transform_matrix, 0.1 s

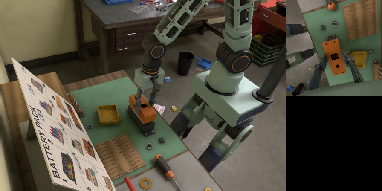R 368 -82 114, 1 0 -100, 100 0 1, 53. Base. Camera 790 469 795, -44 -60 -67, -85 51 11
matrix: 0.004 1.000 0.009 0.368 1.000 -0.004 0.004 -0.082 0.004 0.009 -1.000 0.114; gripper: 0.053
base: 0.000 0.000 0.000

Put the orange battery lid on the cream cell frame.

matrix: 0.004 1.000 0.010 0.367 1.000 -0.004 0.004 -0.082 0.004 0.010 -1.000 0.111; gripper: 0.044
